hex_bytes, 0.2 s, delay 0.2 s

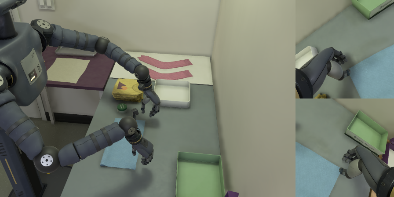R -28 963 860, -31 93 20, 94 33 -8, 26, tips 15 26 124, 21 68 125, 4 67 125, -13 68 122, -27 70 109. L 7 963 1147, -34 93 -12, -93 -33 15, 27, tips 16 -26 124, 21 -68 125, 4 -68 126, -12 -68 121, -27 -70 109. Base. Camera 1042, 1 60 80, 100 -1 0

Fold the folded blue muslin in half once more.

800800800800800800BA38008008008008008008008008008008008008008008007FB7FE80780E7F57FFB8B800800800800800800800800800800800800800800800800800800
